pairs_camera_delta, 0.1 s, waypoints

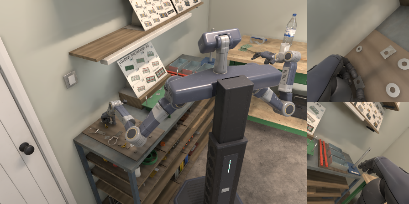R 696 -247 1540, -15 48 86, -43 -82 38, 96, tips 15 -12 123, 21 106 124, 4 106 125, -13 107 122, -28 104 102. L -297 150 1638, 7 82 57, 76 32 -57, 14, tips 17 -26 107, 17 -66 108, 6 -43 71, -10 -40 63, -21 -40 57. Base. Camera 1038, -7 -82 -57

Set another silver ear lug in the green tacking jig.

R: position x=+0 y=+0 z=+0 rotation rx=+0.1 ry=+0.0 rz=+0.1 | L: position x=-1 y=-4 z=-3 rotation rx=+0.1 ry=+0.4 rz=+0.4 grip=-14 thumb thumb_x=+0 thumb_y=-8 thumb_z=-3 index index_x=+2 index_y=+10 index_z=-4 middle middle_x=+0 middle_y=+0 middle_z=-2 ring ring_x=+0 ring_y=+0 ring_z=-2 little little_x=+0 little_y=+0 little_z=-1
